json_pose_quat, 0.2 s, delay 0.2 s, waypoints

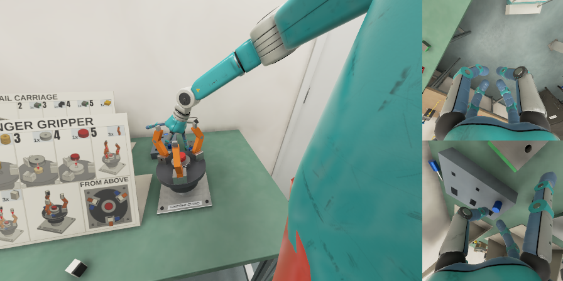R 575 -368 76, 43 24 -87, -50 86 0, 22, tips 0 -18 123, 90 0 114, 0 18 124, -96 0 108. L 449 394 407, -1 4 -100, -73 -68 -2, 23, tips 0 18 123, 18 0 123, 0 -18 123, -18 0 123. Base. Head -53 33. Camera 129 -71 404, 50 -67 -55, -80 -60 0
{"right": {"position": [0.575, -0.368, 0.076], "rotation": [0.246, -0.252, 0.934, 0.065], "gripper": 0.022, "thumb": [0.000, -0.018, 0.123], "index": [0.090, 0.000, 0.114], "middle": [0.000, 0.018, 0.124], "ring": [-0.096, 0.000, 0.108]}, "left": {"position": [0.449, 0.394, 0.407], "rotation": [0.018, -0.917, 0.398, 0.013], "gripper": 0.023, "thumb": [0.000, 0.018, 0.123], "index": [0.018, 0.000, 0.123], "middle": [0.000, -0.018, 0.123], "ring": [-0.018, 0.000, 0.123]}, "base": [0.000, 0.000, 0.000], "head": [-0.928, 0.576]}

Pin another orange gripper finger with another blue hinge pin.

{"right": {"position": [0.575, -0.368, 0.054], "rotation": [0.247, -0.251, 0.934, 0.064], "gripper": 0.023, "index": [0.095, 0.000, 0.109], "ring": [-0.095, 0.000, 0.109]}, "left": {"gripper": 0.024, "index": [0.019, 0.000, 0.123], "middle": [0.000, -0.019, 0.123], "ring": [-0.019, 0.000, 0.123]}, "base": [0.000, 0.000, -0.001], "head": [-0.927, 0.576]}
